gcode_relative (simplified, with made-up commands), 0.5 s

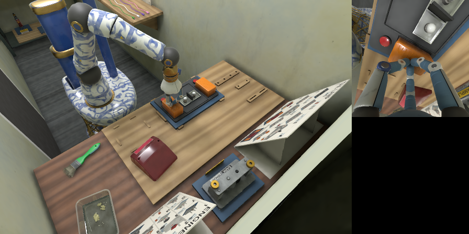R 415 232 856, -1 0 -100, 100 -1 -1, 3, tips 0 -10 146, 8 4 145, -9 5 145. Base. Camera 949 -154 1574, -49 37 -79, 63 78 -2

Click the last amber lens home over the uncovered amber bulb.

G91 G1 X-0.3 Y0.7 Z-5.4 A0.0 B0.0 C0.0 S0.0
M100 (thumb) 0.0 9.0 -5.3
M100 (index) -12.2 -7.0 -7.4
M100 (middle) 11.7 -6.8 -7.2
